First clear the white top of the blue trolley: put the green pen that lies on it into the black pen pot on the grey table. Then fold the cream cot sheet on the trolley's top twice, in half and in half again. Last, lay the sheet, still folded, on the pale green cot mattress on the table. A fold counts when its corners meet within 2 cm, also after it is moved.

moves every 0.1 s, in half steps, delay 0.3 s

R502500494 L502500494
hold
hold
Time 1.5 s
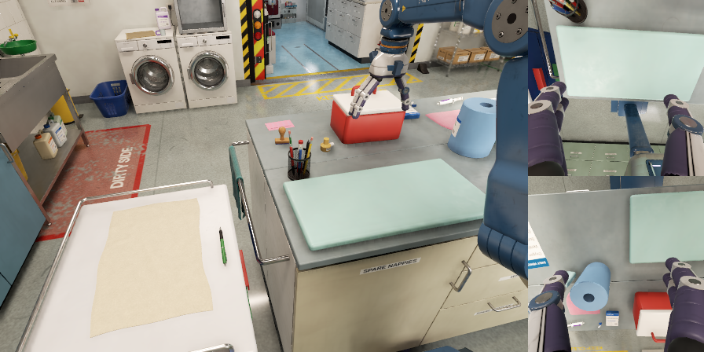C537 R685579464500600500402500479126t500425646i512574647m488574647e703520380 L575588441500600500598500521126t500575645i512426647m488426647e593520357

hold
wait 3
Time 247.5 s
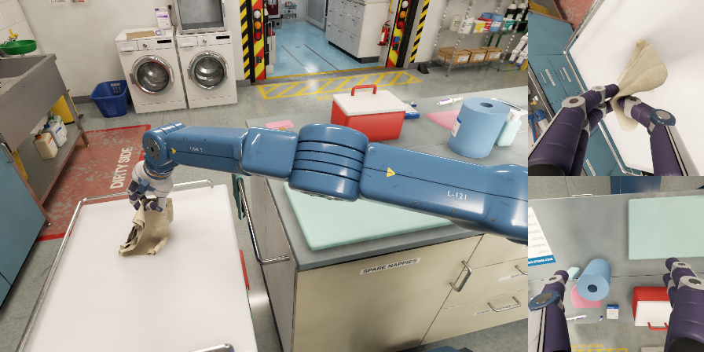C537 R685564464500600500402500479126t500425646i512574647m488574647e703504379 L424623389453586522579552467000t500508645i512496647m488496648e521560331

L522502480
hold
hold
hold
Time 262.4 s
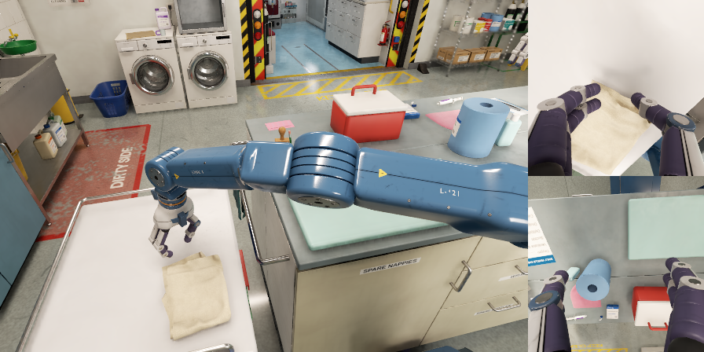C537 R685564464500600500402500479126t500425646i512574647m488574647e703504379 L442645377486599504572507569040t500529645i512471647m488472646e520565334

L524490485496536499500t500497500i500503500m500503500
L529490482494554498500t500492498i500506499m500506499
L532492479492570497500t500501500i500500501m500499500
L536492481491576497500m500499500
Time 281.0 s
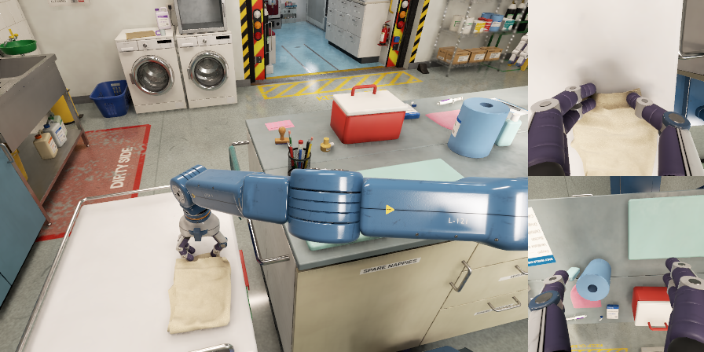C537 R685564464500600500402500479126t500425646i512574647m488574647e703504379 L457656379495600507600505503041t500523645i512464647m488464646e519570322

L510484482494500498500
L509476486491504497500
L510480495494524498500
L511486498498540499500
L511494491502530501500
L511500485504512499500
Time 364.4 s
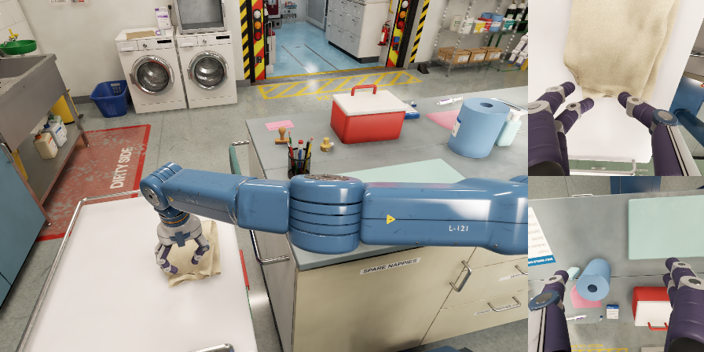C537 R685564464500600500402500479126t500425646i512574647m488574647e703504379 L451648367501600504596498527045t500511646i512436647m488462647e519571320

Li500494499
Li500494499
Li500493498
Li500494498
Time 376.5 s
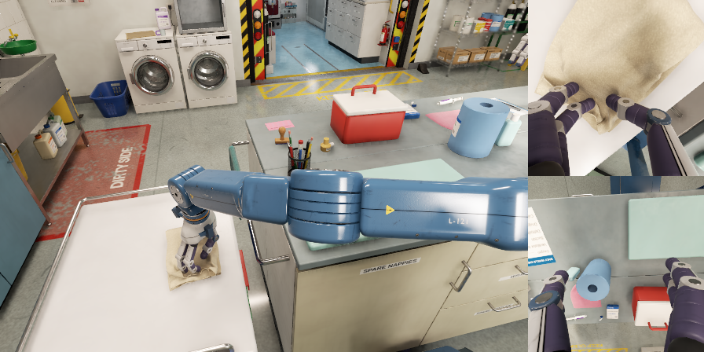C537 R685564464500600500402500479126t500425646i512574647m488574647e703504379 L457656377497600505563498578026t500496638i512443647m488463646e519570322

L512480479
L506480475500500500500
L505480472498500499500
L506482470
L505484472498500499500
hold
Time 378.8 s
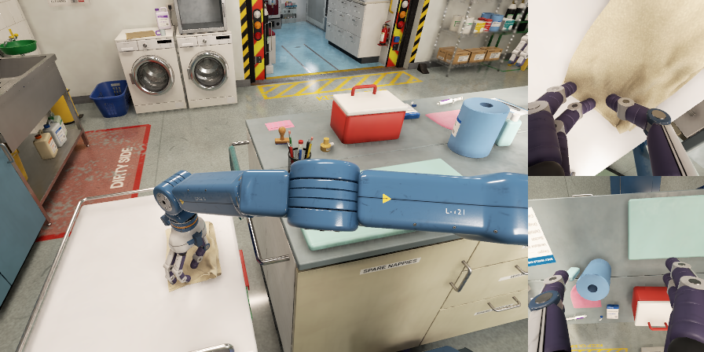C537 R685564464500600500402500479126t500425646i512574647m488574647e703504379 L452656370498600501563500578027t500496638i512440647m488464646e519569326

L513478486
L513472486
L516468484
L516468484500514500500
L516472484501528498500
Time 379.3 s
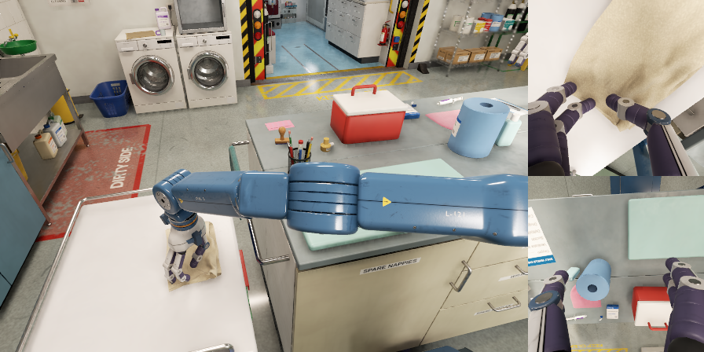C537 R685564464500600500402500479126t500425646i512574647m488574647e703504379 L452655370499600501563500578027t500496638i512440647m488464647e519570325

L513476486499538497500
L513478487498542499500
L510478489500544500500
L508478490500544500500
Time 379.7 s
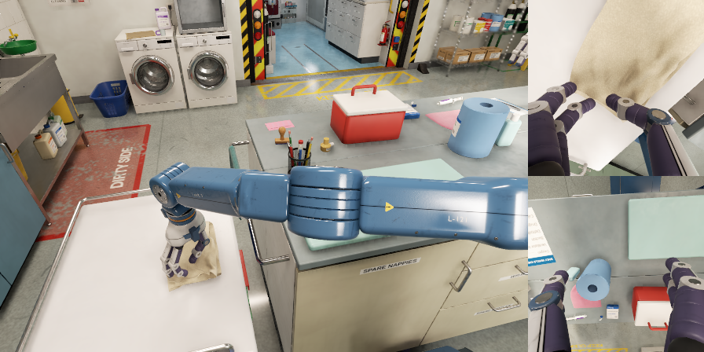C537 R685564464500600500402500479126t500425646i512574647m488574647e703504379 L452650370500600502573499569027t500496638i512440647m488464647e519569323

L506482489500538500500
L505486491500532500500
L508488490500516500500
L512490489500506500500
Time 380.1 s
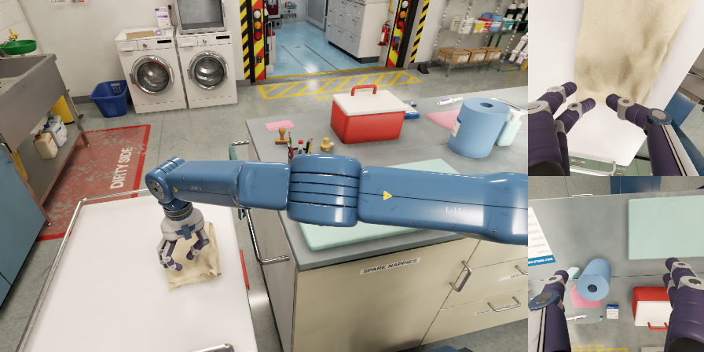C537 R685564464500600500402500479126t500425646i512574647m488574647e703504379 L451648370501600501591499542027t500496638i512440647m488464647e519567326

hold
hold
Lt500510506i500496500m500488500
Lt500519507m500482500
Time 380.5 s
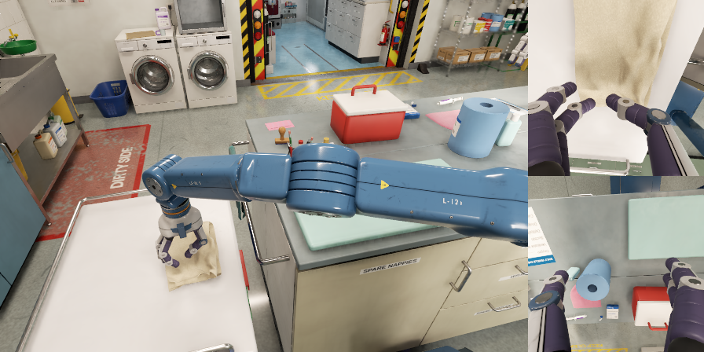C537 R685564464500600500402500479126t500425646i512574647m488574647e703504379 L451647371502600500595498531027t500496638i512440647m488464647e520567330

Lt500518506m500482500
Lt500516503m500486499
Lt500512502m500490500
Lt500508501m500492500
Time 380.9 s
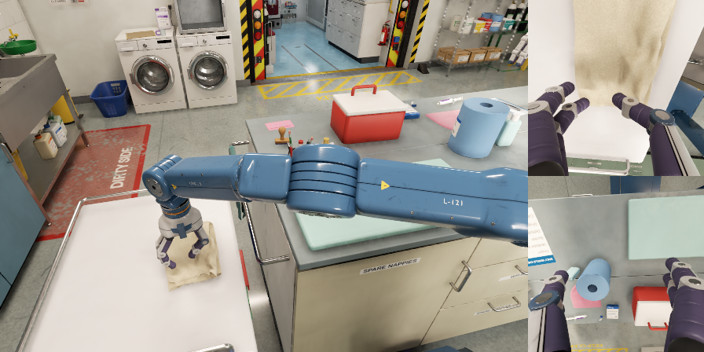C537 R685564464500600500402500479126t500425646i512574647m488574647e703504379 L451647371502600501595498531050t500510644i512436647m488449647e520567330

Lm500493500
Lm500494500
hold
hold
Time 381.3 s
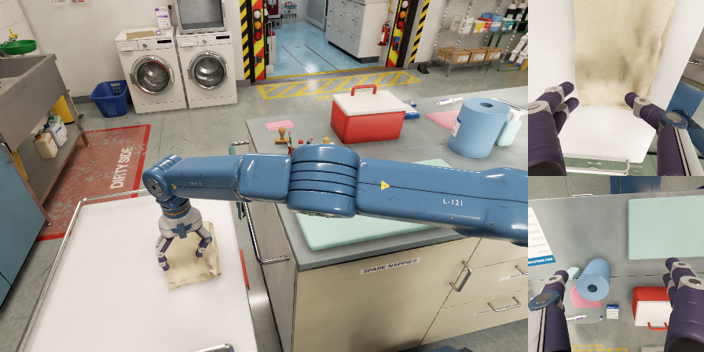C537 R685564464500600500402500479126t500425646i512574647m488574647e703504379 L451647371502600501595498531067t500522646i512436647m488438647e520567330

hold
L510490484502484501500
L505490479501466503500
L502490475501450503500
L501492473499440502500
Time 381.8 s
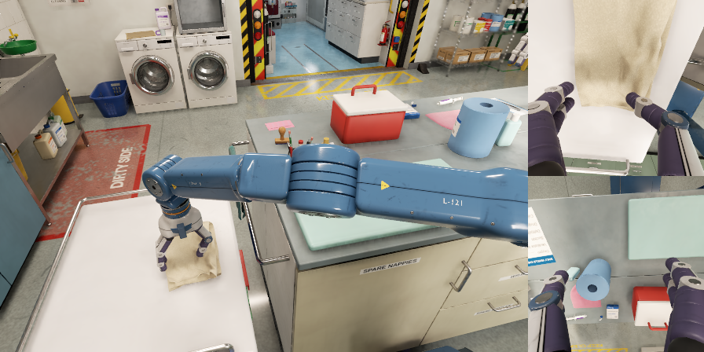C537 R685564464500600500402500479126t500425646i512574647m488574647e703504379 L451647371502600501595498531070t500522646i512436647m488434647e520567330

L501490473499436502500
L500490475501434503500
L500492475501432504500
L501496471501434504500
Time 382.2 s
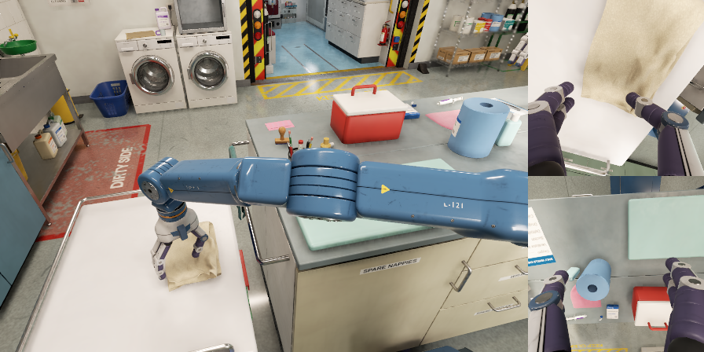C537 R685564464500600500402500479126t500425646i512574647m488574647e703504379 L448647368500600501579499561070t500522646i512436647m488434647e519567329

L502498469501434503500
L500502468501434503500
L500504468501434503500
L501504471501436503500
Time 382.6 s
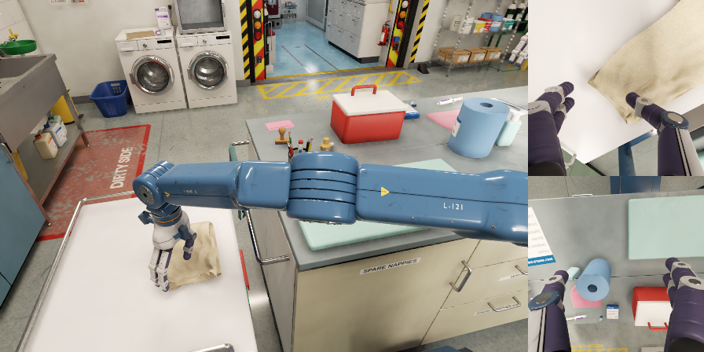C537 R685564464500600500402500479126t500425646i512574647m488574647e703504379 L446647365498600501541500591070t500522646i512436647m488434647e519568327

L505500474501450503500
L507498479501464503500
L511496485499482502500
L514492490499494502500
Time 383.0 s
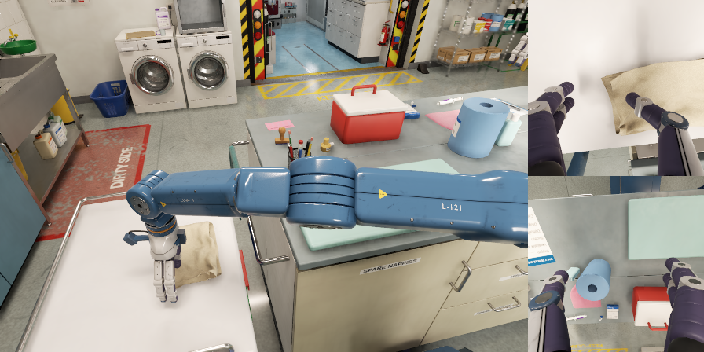C537 R685564464500600500402500479126t500425646i512574647m488574647e703504379 L443650360496600501493499600070t500522646i512436647m488434647e519570328

hold
L514492490
hold
L516500491497500501500
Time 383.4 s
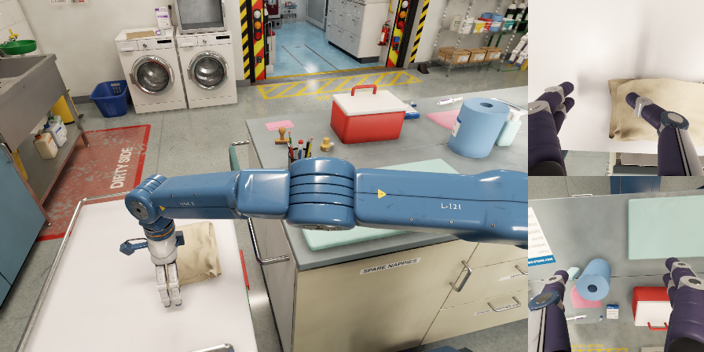C537 R685564464500600500402500479126t500425646i512574647m488574647e703504379 L442650359495600500476499597070t500522646i512436647m488434647e519571328

L520508492
L520512492496500501500
L518510489496500501500
L519508487495500503500
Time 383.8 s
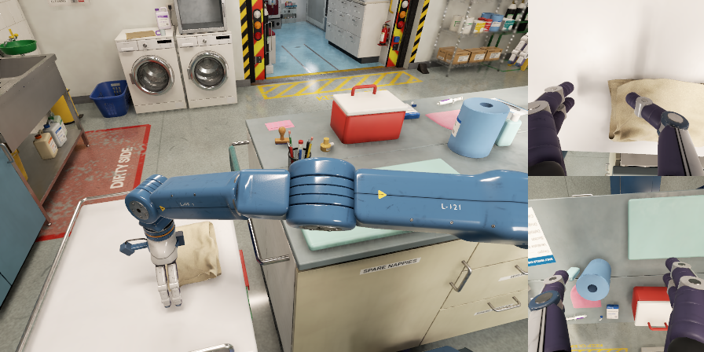C537 R685564464500600500402500479126t500425646i512574647m488574647e703504379 L442651358495600499476499597070t500522646i512436647m488434647e519571328

L519504487
L518498483
L515492480
L515492480
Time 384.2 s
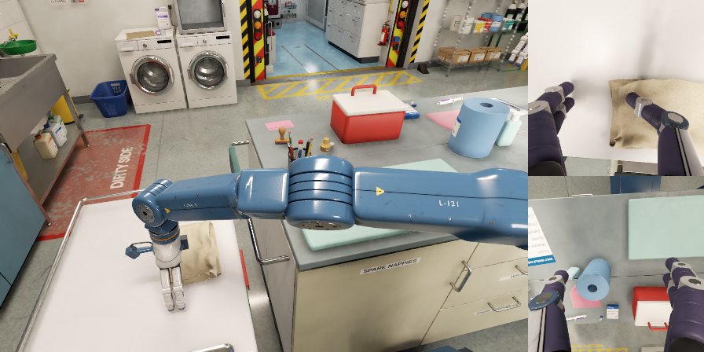C537 R685564464500600500402500479126t500425646i512574647m488574647e703504379 L443655358494600496477503597070t500522646i512436647m488434647e519572329

L515492480
L514492484
hold
hold
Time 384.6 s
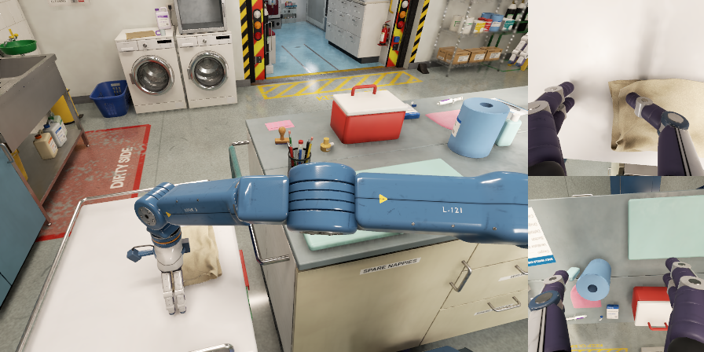C537 R685564464500600500402500479126t500425646i512574647m488574647e703504379 L444656357494600496477503597070t500522646i512436647m488434647e519572326

hold
hold
L514480490
L515468488499500502500
L510470478
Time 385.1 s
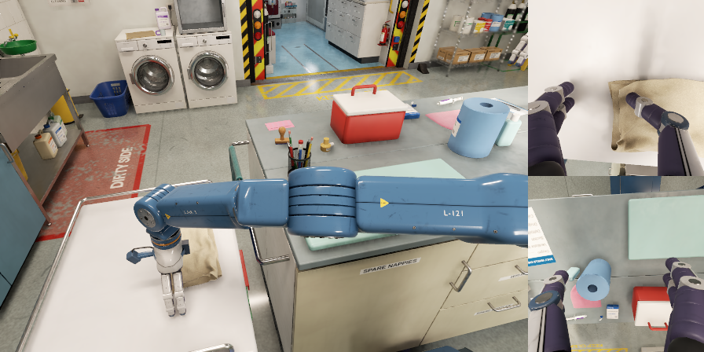C537 R685564464500600500402500479126t500425646i512574647m488574647e703504379 L444656356494600496476503597070t500522646i512436647m488434647e519572325

L507478468
L505488466
L506494470
L508500477497500501500
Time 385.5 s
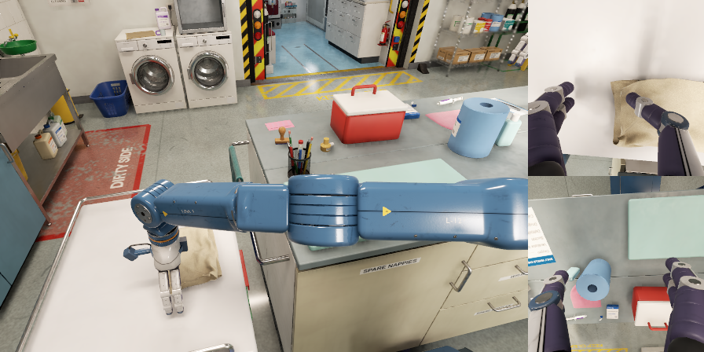C537 R685564464500600500402500479126t500425646i512574647m488574647e703504379 L443652354494600495476503597070t500522646i512436647m488434647e519573322

L510504484
L512506489498500499500
L514504490498500499500
L514504490
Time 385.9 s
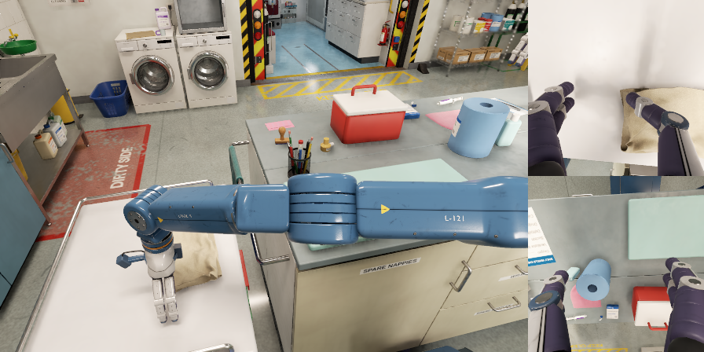C537 R685564464500600500402500479126t500425646i512574647m488574647e703504379 L441654351494600494476504597070t500522646i512436647m488434647e519573324

L513502492499500502500
hold
L514498490
hold
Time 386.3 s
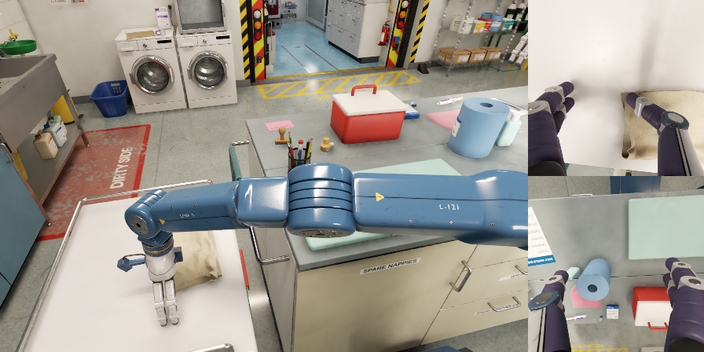C537 R685564464500600500402500479126t500425646i512574647m488574647e703504379 L441656350494600493477505597070t500522645i512436647m488434647e519574327

hold
L514488490
L514480490501500498500
L514474490503500499500
L517470493503500499500
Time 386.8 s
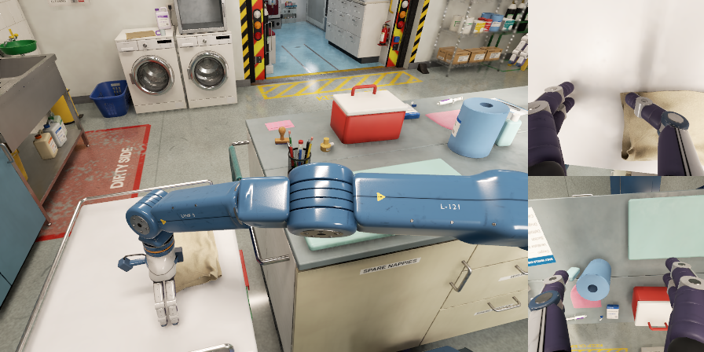C537 R685564464500600500402500479126t500425646i512574647m488574647e703504379 L441656351494600493477505597069t500521645i512436647m488434647e519574327

L527472503503500497500
L534478512502500494500
L538484517502500494500
L538486517504500495500
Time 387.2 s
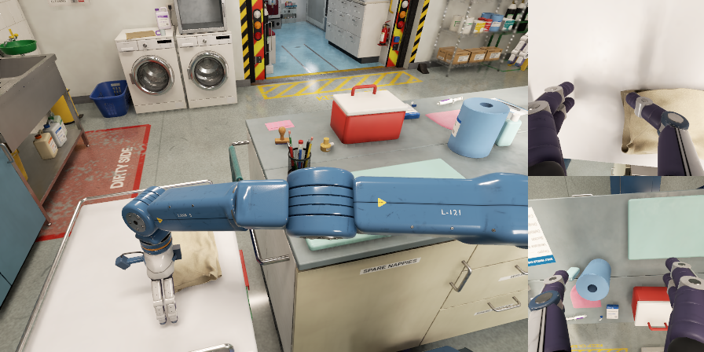C537 R685564464500600500402500479126t500425646i512574647m488574647e703504379 L441653351495600495477504597070t500522646i512436647m488434647e519572325

L539486515504500493500
L539486511504500493500
L530486504
hold
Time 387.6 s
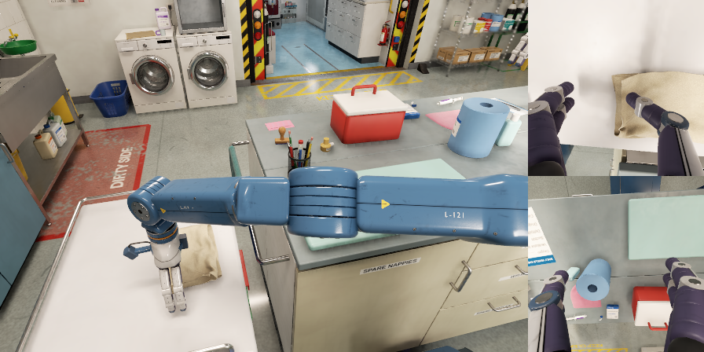C537 R685564464500600500402500479126t500425646i512574647m488574647e703504379 L446651356499600496477503597070t500522646i512436647m488434647e519571324

hold
hold
Lt500487500i500510501m500510501
hold
